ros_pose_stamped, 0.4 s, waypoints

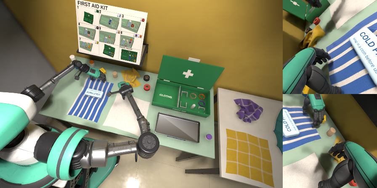R 499 -256 119, 0 0 -100, 87 49 0, 81, tips 15 -1 124, 21 95 126, 4 95 126, -13 96 121, -28 97 106. L 606 -11 33, 9 -1 -100, -12 99 -3, 80, tips 15 1 124, 21 -95 125, 4 -94 125, -12 -95 121, -27 -96 106. Base. Camera 26 -458 1019, 48 6 -87, 22 -97 5
right_pose: {position: {x: 0.4987, y: -0.2557, z: 0.1194}, orientation: {x: 0.503, y: 0.865, z: 0.000, w: 0.000}}
right_gripper: {position: 0.0810}
right_thumb: {thumb_x: 0.0149, thumb_y: -0.0014, thumb_z: 0.1242}
right_index: {index_x: 0.0213, index_y: 0.0947, index_z: 0.1259}
right_middle: {middle_x: 0.0043, middle_y: 0.0945, middle_z: 0.1256}
right_ring: {ring_x: -0.0126, ring_y: 0.0956, ring_z: 0.1214}
right_little: {little_x: -0.0279, little_y: 0.0965, little_z: 0.1064}
left_pose: {position: {x: 0.6064, y: -0.0112, z: 0.0327}, orientation: {x: -0.061, y: 0.997, z: -0.010, w: 0.047}}
left_gripper: {position: 0.0804}
left_thumb: {thumb_x: 0.0147, thumb_y: 0.0007, thumb_z: 0.1240}
left_index: {index_x: 0.0208, index_y: -0.0950, index_z: 0.1252}
left_middle: {middle_x: 0.0035, middle_y: -0.0945, middle_z: 0.1254}
left_ring: {ring_x: -0.0123, ring_y: -0.0950, ring_z: 0.1214}
left_little: {little_x: -0.0275, little_y: -0.0964, little_z: 0.1063}
base: {forward: 0.0000, left: 0.0000, turn_left: 0.000}

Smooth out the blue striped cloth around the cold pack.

right_pose: {position: {x: 0.4985, y: -0.2557, z: 0.1195}, orientation: {x: 0.503, y: 0.865, z: 0.001, w: 0.000}}
right_gripper: {position: 0.0809}
right_thumb: {thumb_x: 0.0150, thumb_y: -0.0011, thumb_z: 0.1242}
right_index: {index_x: 0.0213, index_y: 0.0941, index_z: 0.1255}
right_middle: {middle_x: 0.0043, middle_y: 0.0941, middle_z: 0.1255}
right_ring: {ring_x: -0.0126, ring_y: 0.0953, ring_z: 0.1218}
right_little: {little_x: -0.0278, little_y: 0.0967, little_z: 0.1065}
left_pose: {position: {x: 0.6041, y: -0.0125, z: 0.0149}, orientation: {x: -0.061, y: 0.997, z: -0.010, w: 0.047}}
left_thumb: {thumb_x: 0.0147, thumb_y: 0.0009, thumb_z: 0.1240}
left_middle: {middle_x: 0.0036, middle_y: -0.0945, middle_z: 0.1253}
left_ring: {ring_x: -0.0122, ring_y: -0.0951, ring_z: 0.1214}
left_little: {little_x: -0.0280, little_y: -0.0966, little_z: 0.1069}
base: {forward: -0.0003, left: 0.0000, turn_left: 0.000}
